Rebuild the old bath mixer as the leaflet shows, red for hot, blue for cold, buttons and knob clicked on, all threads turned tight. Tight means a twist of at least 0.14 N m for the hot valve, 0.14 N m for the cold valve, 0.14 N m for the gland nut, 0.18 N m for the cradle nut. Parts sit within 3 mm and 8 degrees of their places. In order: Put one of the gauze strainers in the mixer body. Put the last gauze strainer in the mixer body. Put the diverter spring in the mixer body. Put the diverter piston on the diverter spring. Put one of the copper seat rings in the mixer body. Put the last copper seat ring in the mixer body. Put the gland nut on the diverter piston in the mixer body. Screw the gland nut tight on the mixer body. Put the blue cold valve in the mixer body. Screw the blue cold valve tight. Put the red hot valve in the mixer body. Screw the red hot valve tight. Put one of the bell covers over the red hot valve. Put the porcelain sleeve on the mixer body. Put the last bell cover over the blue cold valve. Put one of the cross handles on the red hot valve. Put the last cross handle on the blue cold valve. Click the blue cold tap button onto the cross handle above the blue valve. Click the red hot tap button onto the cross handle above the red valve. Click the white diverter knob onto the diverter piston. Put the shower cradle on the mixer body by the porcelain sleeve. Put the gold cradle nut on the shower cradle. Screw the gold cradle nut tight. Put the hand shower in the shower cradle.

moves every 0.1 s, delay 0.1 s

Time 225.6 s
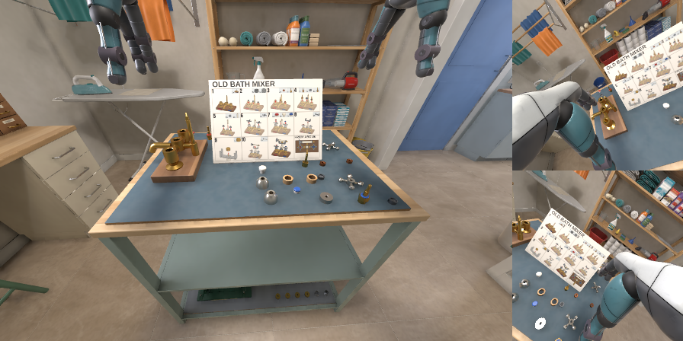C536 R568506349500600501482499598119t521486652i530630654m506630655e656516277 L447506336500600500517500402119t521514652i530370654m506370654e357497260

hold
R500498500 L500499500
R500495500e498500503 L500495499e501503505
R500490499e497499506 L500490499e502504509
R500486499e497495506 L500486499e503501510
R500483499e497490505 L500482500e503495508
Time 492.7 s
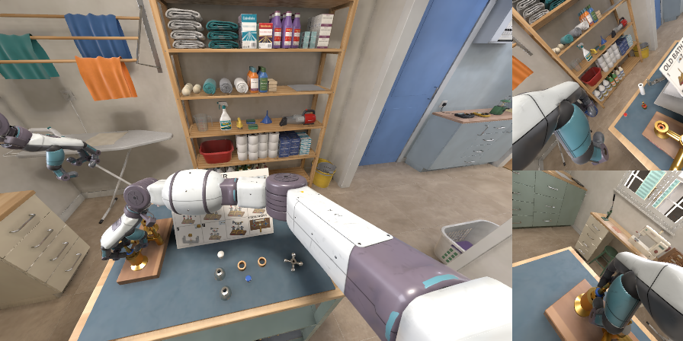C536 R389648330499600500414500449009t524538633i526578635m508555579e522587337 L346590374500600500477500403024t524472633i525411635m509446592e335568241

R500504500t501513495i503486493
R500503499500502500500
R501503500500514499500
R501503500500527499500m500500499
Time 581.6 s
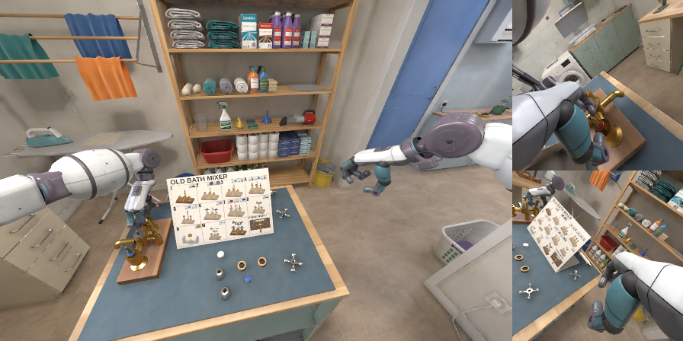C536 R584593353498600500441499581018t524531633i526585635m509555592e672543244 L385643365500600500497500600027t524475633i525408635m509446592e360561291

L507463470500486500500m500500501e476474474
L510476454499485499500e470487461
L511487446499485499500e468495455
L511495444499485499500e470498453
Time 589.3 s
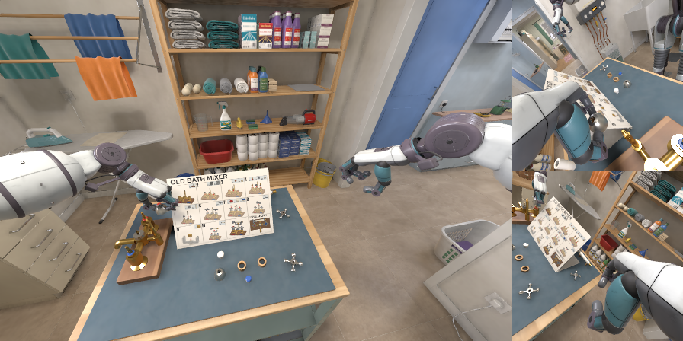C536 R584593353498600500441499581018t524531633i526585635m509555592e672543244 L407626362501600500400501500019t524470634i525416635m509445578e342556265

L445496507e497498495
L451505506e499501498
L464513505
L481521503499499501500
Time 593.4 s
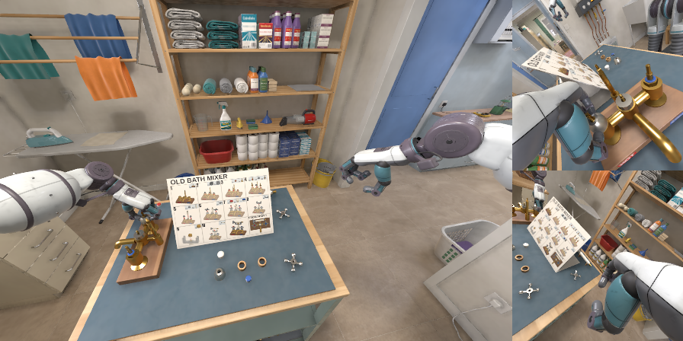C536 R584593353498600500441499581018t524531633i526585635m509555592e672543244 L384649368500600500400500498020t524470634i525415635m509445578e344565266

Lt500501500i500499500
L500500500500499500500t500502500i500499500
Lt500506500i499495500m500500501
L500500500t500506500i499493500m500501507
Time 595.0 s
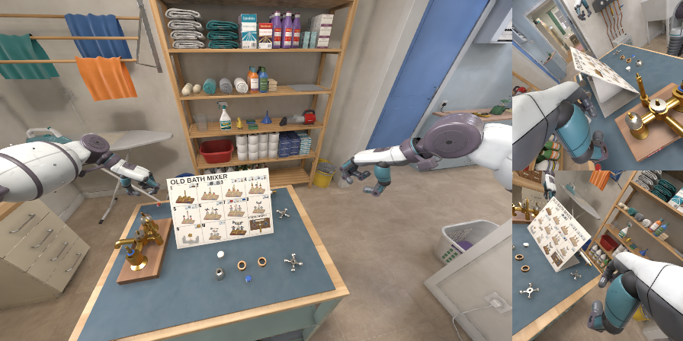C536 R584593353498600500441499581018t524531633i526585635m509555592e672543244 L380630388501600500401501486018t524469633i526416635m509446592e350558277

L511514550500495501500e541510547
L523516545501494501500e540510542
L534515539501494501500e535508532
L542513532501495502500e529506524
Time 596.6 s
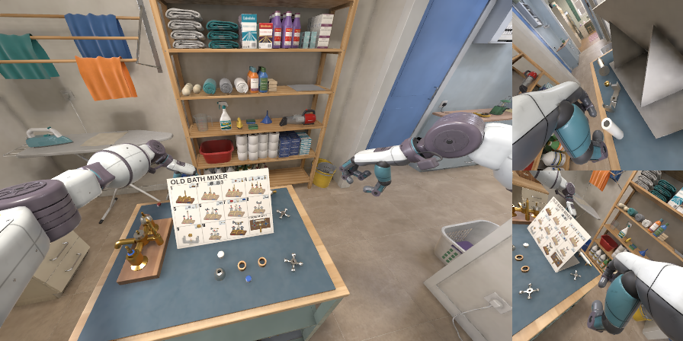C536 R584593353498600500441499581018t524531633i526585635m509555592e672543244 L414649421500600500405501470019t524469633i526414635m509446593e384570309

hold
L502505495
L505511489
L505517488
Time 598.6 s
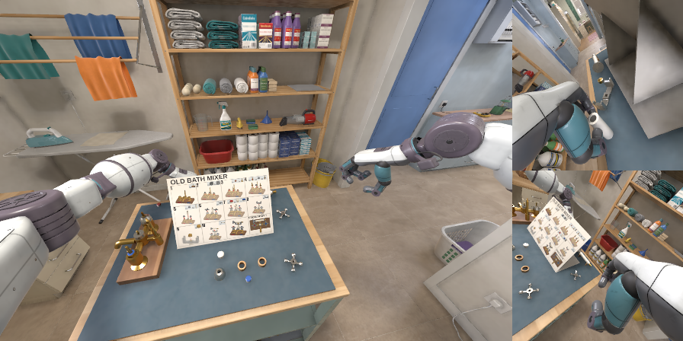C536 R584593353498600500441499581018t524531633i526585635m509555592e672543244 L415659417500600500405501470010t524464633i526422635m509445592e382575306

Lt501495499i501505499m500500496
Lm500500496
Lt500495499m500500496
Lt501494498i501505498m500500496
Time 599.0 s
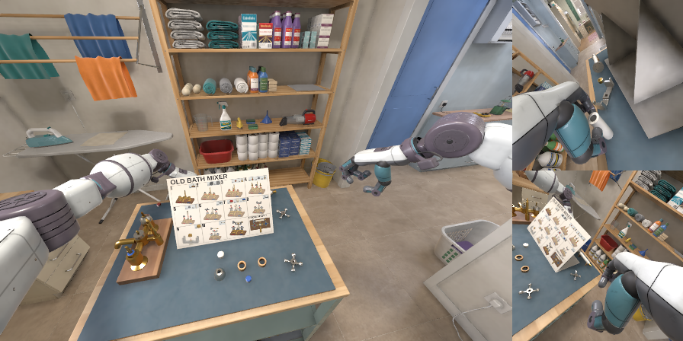C536 R584593353498600500441499581018t524531633i526585635m509555592e672543244 L415659417500600500405501470008t524463633i527423635m509446586e382575306

Li501506498m500500496
Lt501493498m500500496
L500496500m500500496
L500492500499500501500
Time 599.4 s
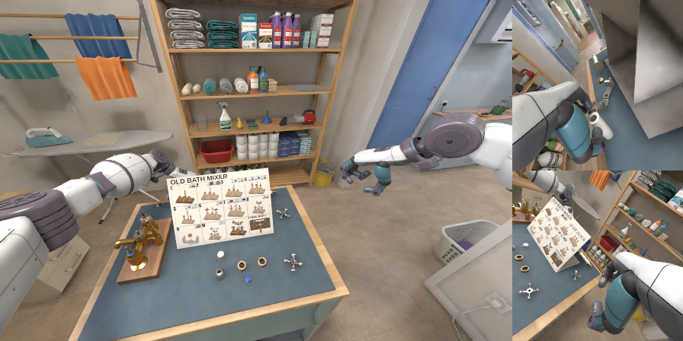C536 R584593353498600500441499581018t524531633i526585635m509555592e672543244 L415659417500600500405501470008t524463633i527423635m509446581e382575306

L500484500m500499498e496487500
L501476500e493484499
L500465500e489480497
L500457500e488477496
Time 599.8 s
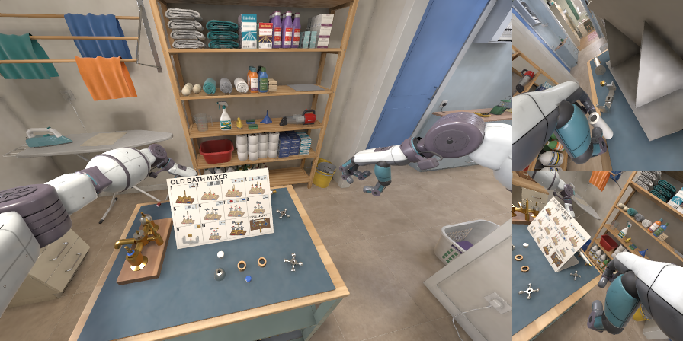C536 R584593353498600500441499581018t524531633i526585635m509555592e672543244 L415653417499600500405499470008t524462633i527423635m509445579e381571306

L500450501e488474496
L500447501e490473495
L496448496e487474493
L488451490500499499500e481475487
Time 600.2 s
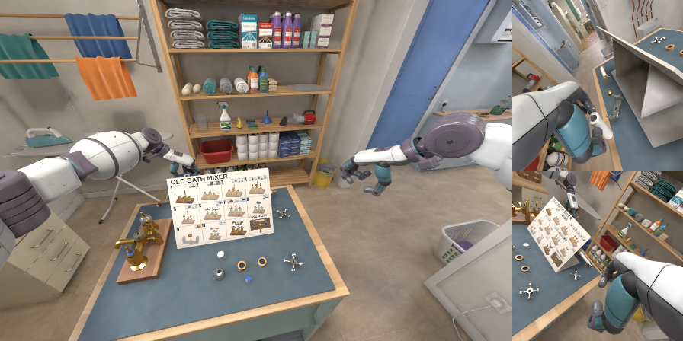C536 R584593353498600500441499581018t524531633i526585635m509555592e672543244 L415631417499600500405499470008t524462633i527423635m509445579e376561305

L478461481e474480479
L469471472e468485472
L463480467499500500500e466490467
L461485464e466493465
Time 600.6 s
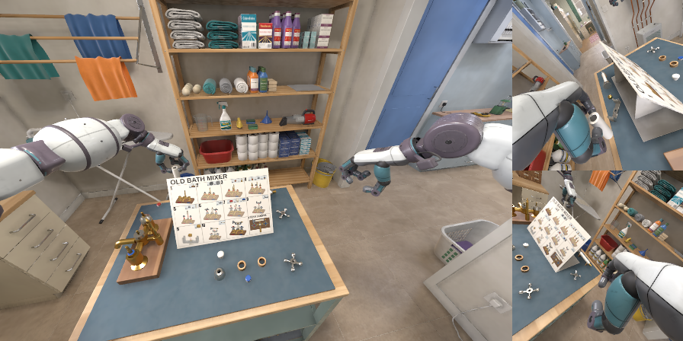C536 R584593353498600500441499581018t524531633i526585635m509555592e672543244 L406616409500600500405500469008t524462633i527423635m509445579e365553297

L464486462e467493462
L468486458e468492458
L478486454499499499500e469492455
L486485450e470492452
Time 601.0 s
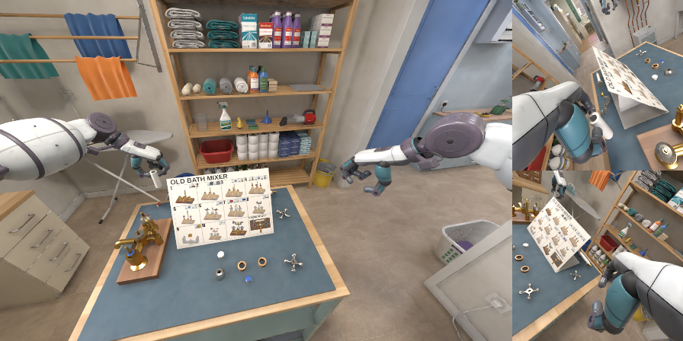C536 R584593353498600500441499581018t524531633i526585635m509555592e672543244 L392611392499600500405500469008t524462633i527423635m509445579e351549281

L497486449499499500500e473493452
L507487449499499500500e477493454
L516487450499499499500e481494456
L520488451499499499500e484495458
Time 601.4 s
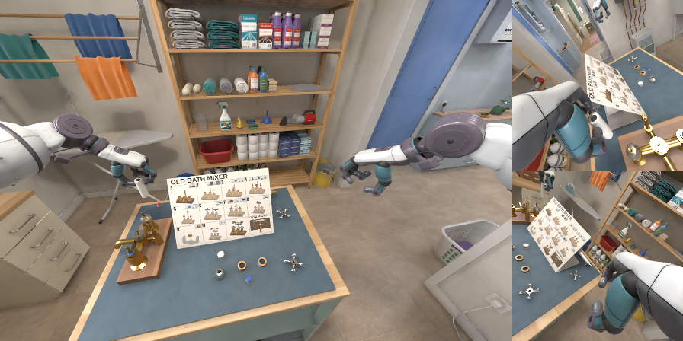C536 R584593353498600500441499581018t524531633i526585635m509555592e672543244 L392605372499600500406499467008t524462633i527423635m509445579e340546262

L521491454500498499500e486496462
L520496458
L515505468499499499500
L509510481
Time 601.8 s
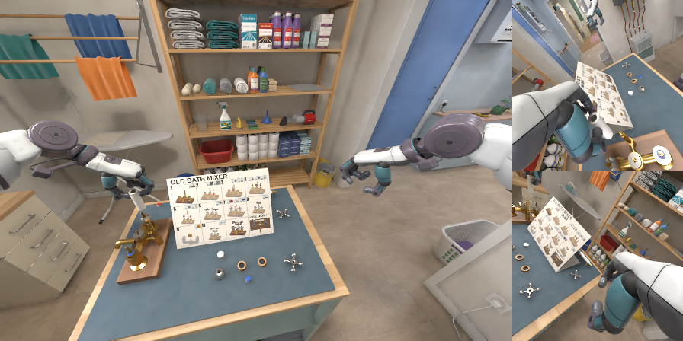C536 R584593353498600500441499581018t524531633i526585635m509555592e672543244 L399603353499600501406500465008t524462633i527423635m509445579e334544245

L504514492
L501512498
L500506500
hold
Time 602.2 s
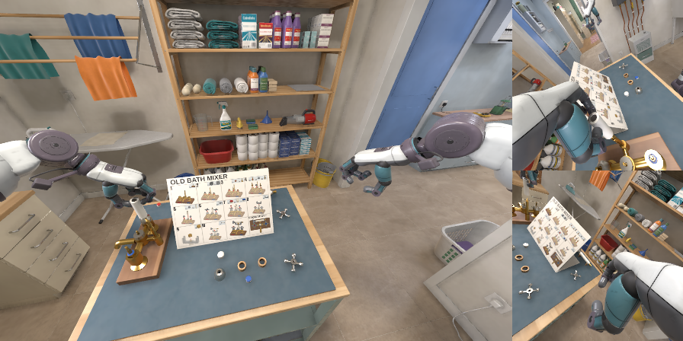C536 R584593353498600500441499581018t524531633i526585635m509555592e672543244 L401607350500600500407500464008t524462633i527423635m509445579e333546241

hold
L501506501
L502512503
L501514503
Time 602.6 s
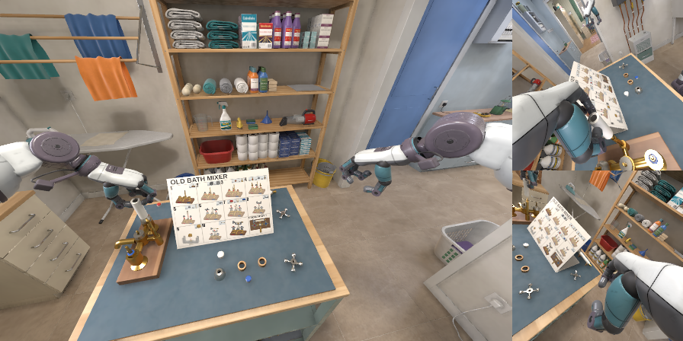C536 R584593353498600500441499581018t524531633i526585635m509555592e672543244 L401609350500600500406500465008t524462633i527423635m509445579e333546242

L500511502
L500509500
L500508499
L500507499
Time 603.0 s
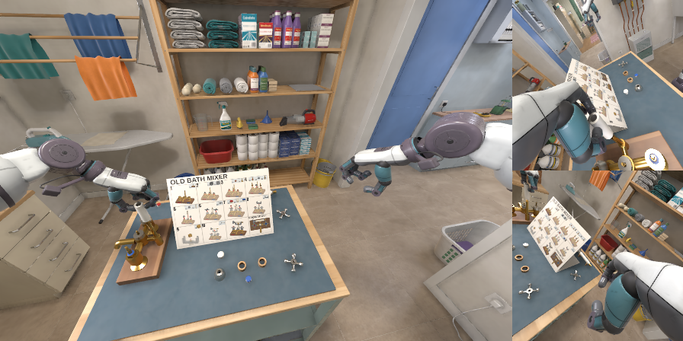C536 R584593353498600500441499581018t524531633i526585635m509555592e672543244 L401614351500600500407500465008t524462633i527423635m509445579e333548243

L500507500
L500506501
L500505501
hold
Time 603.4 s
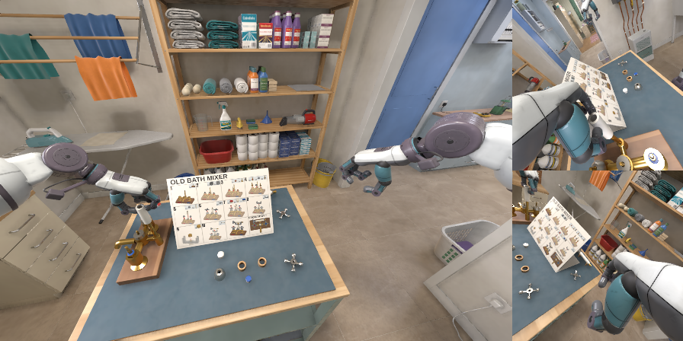C536 R584593353498600500441499581018t524531633i526585635m509555592e672543244 L401616351500600500407500465008t524462633i527423635m509445579e333549243

Lt502494498i501506497m500499500
hold
hold
hold
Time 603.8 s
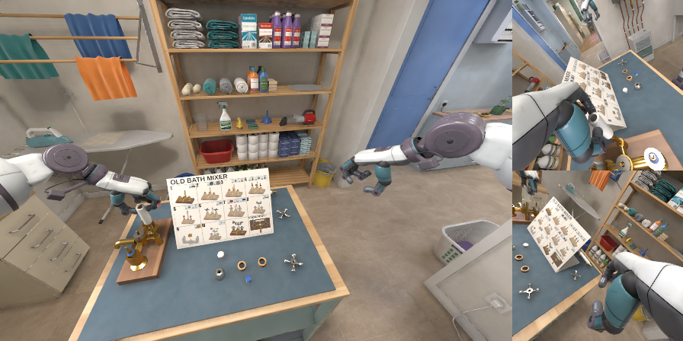C536 R584593353498600500441499581018t524531633i526585635m509555592e672543244 L401617351500600500407500465008t525463633i527423635m509444579e333549243

L499512500e501499501
L499523500
L498528500
L499527500
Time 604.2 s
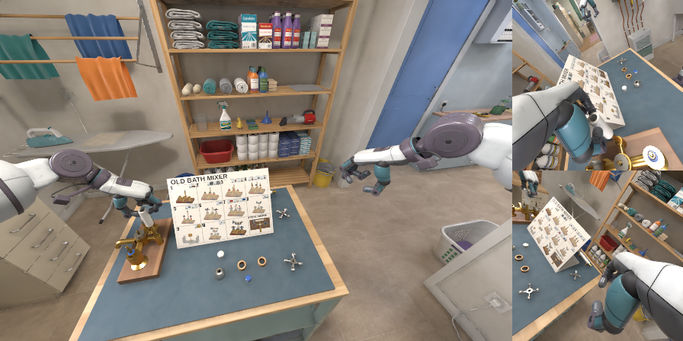C536 R584593354498600500441499581018t524531633i526585635m509555592e672543244 L401623352500600500407500464008t525463633i527423635m509444579e333550244

L499524500
L500523500
L500521499
L501518499
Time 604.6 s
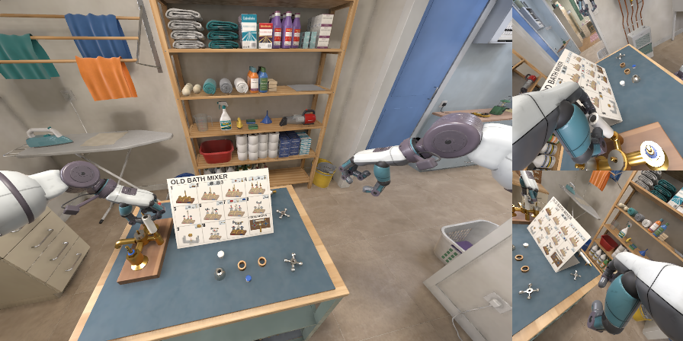C536 R584593354498600500441499581018t524531633i526585635m509555592e672543244 L400632352500600499407500464009t525463633i527424634m509444579e334553245

L501515499
L501513499e500501502
L501509499
L501506499
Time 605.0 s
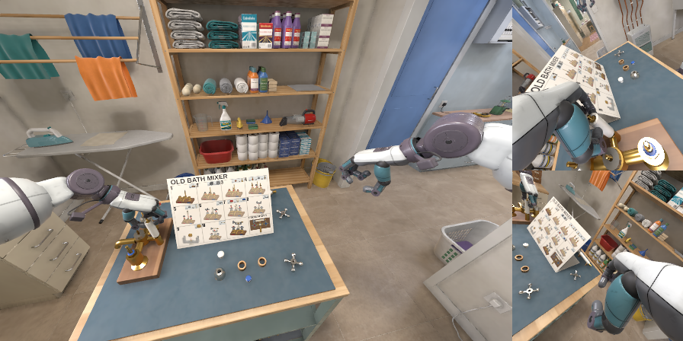C536 R584593353498600500441499581018t524531633i526585635m509555592e672543244 L400638352500600499407500464009t525463633i527424634m509444579e334555246

L501502499
hold
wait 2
L500500500
hold
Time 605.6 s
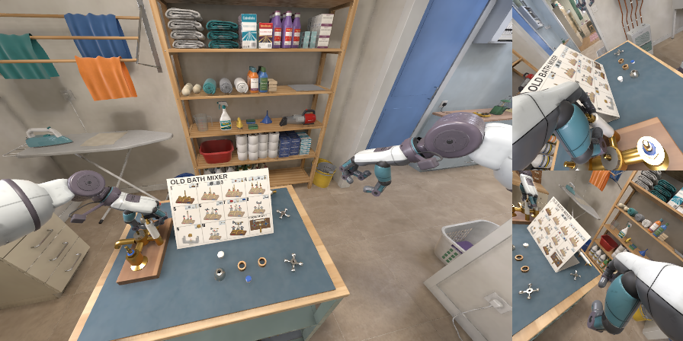C536 R584593353498600500441499581018t524531633i526585635m509555592e672543244 L400639352500600500407500465009t525463633i527424634m509444579e334555246

hold
hold
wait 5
L501500499500499500500t501497499i500503499
Lt500500499i500501500
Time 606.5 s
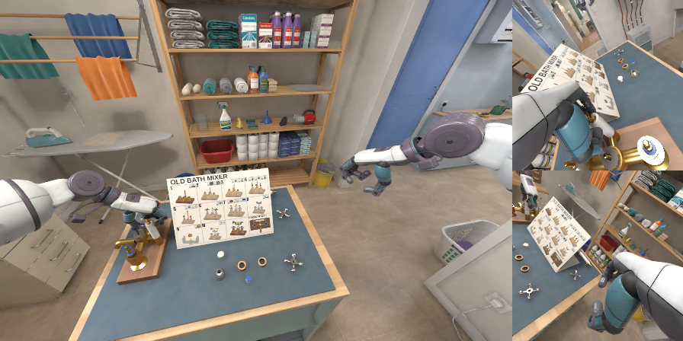C536 R584593353498600500441499581018t524531633i526585635m509555592e672543244 L400639352500600500407500464009t525463633i527424634m509444579e334555246

L501499498500498500500t500501500i500499500
hold
L501500499t500501500i500499500
Li500499500
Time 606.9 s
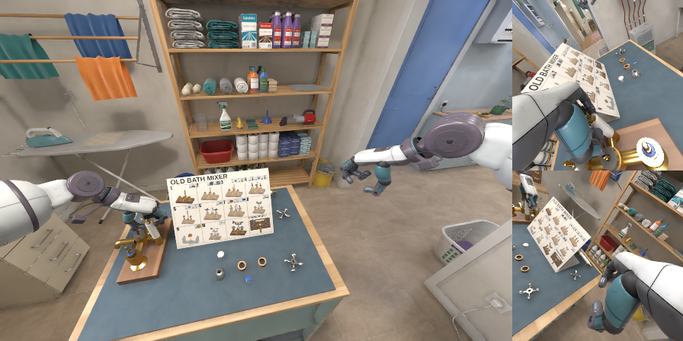C536 R584593353498600500441499581018t524531633i526585635m509555592e672543244 L400639351500600500407500462011t524465634i527422635m509444579e334555245

Lt501505500i500495500m500500501
Lt500505500i499493500m500501506
Li499495500m500502509
L500494500m500502509
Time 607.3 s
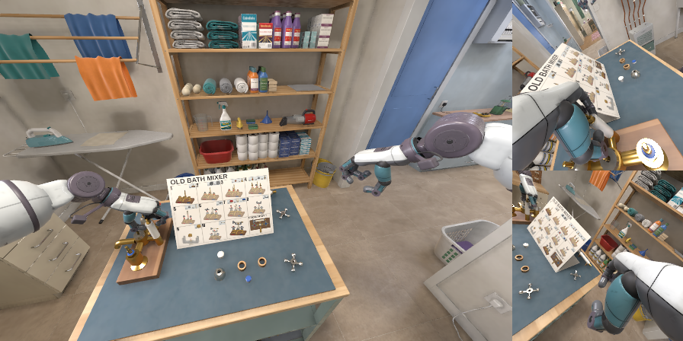C536 R584593353498600500441499581018t524531633i526585635m509555592e672543244 L400639351500600500407500462018t525469634i526416635m509445582e334555246

L500485500501500501500t500503499i499496500m500500507
L500473500501501501500t500506500i499493500m500500505
L501464500500503500500i499493500
L508461497500504500500m500500502
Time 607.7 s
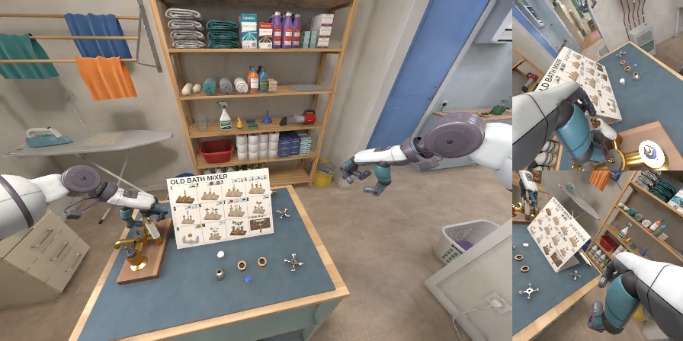C536 R584593353498600500441499581018t524531633i526585635m509555592e672543244 L400634351499600501407500463023t524473633i525412635m509446591e334554244

L521465493500506500500t500501500e500488503
L533482487499508500500e502491508
L541501484499508500500
L544518483499508500500
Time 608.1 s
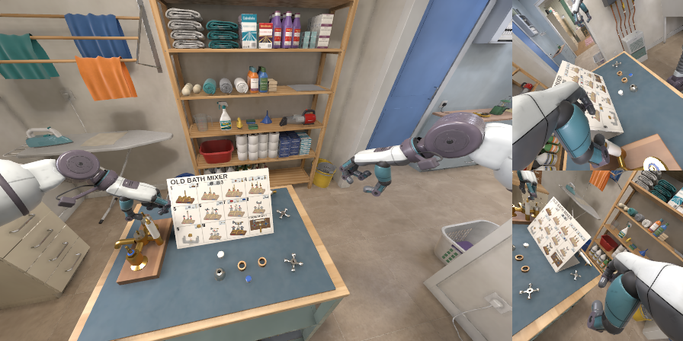C536 R584593353498600500441499581018t524531633i526585635m509555592e672543244 L410621348499600500404499472029t524476633i524408635m509446593e334550245

L544525483500507500500
L543527483500507499500
L543526483500507499500e507508518
L544527482500507499500
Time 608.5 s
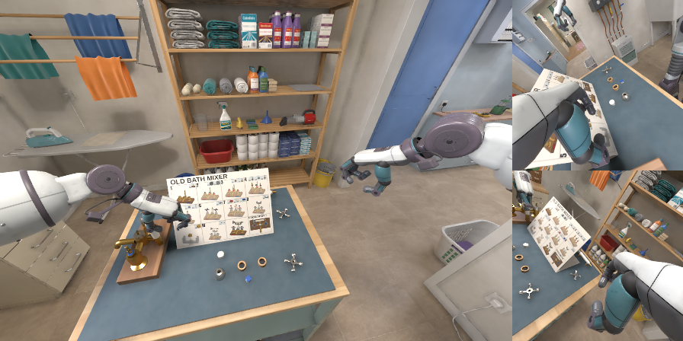C536 R584593353498600500441499581018t524531633i526585635m509555592e672543244 L427631340499600500402499482029t524476633i524408635m509446593e336553251

L543526483500507500500
L543528482500507500500
L543527483500507499500e512513525
L542527483500507499500e514512526
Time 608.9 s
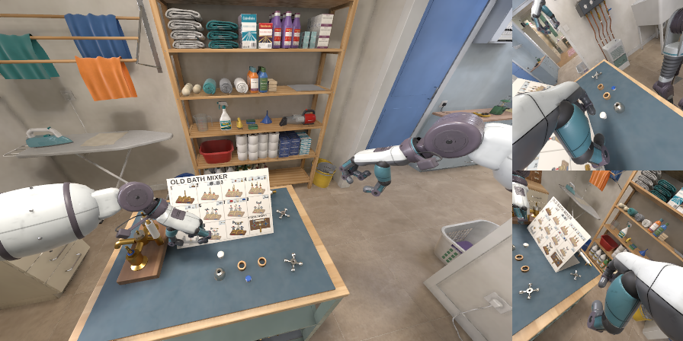C536 R584593353498600500441499581018t524531633i526585635m509555592e672543244 L445642333499600500400499492029t524476633i524408635m509446593e340558260

L542527484500507499500
L540527485501506500500
L535529485500505500500
L526527489500504499500
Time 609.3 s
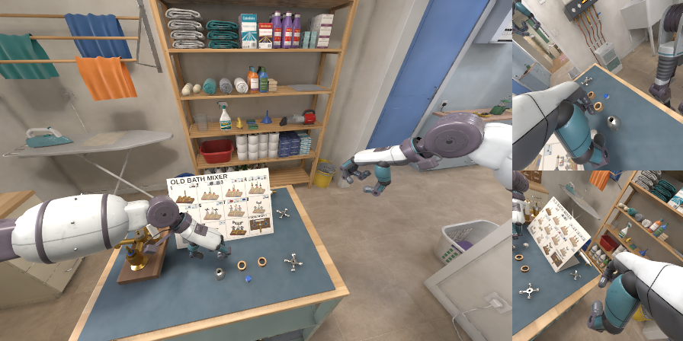C536 R584593353498600500441499581018t524531633i526585635m509555592e672543244 L461653327499600500400499501029t524476633i524408635m509446593e346563271

L515524494e509512511
L506520497
L502513499
L500506500
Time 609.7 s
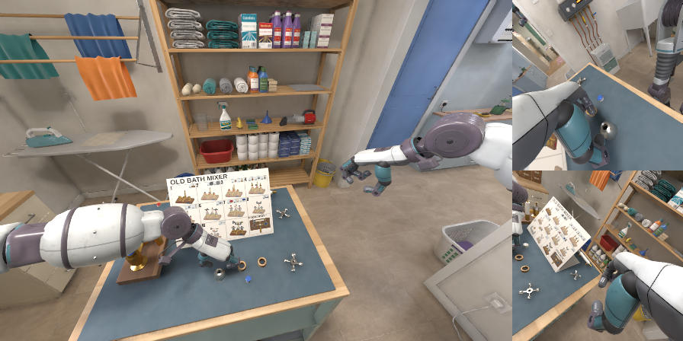C536 R584593353498600500441499581018t524531633i526585635m509555592e672543244 L467663324500600499400500504029t524476633i524408635m509446593e351569276

L500502500
hold
hold
hold
L499508496
